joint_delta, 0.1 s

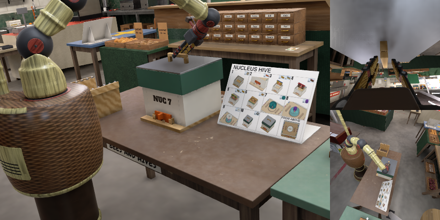R joints 35 48 17 63 48 81 49, 693 -218 336, 19 76 -62, -97 25 1, 44. Torso joints 310. Base. Camera -771 -1105 676, 77 54 -35, 53 -84 -12

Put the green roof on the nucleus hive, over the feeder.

R510489487495492526517536 B500500500
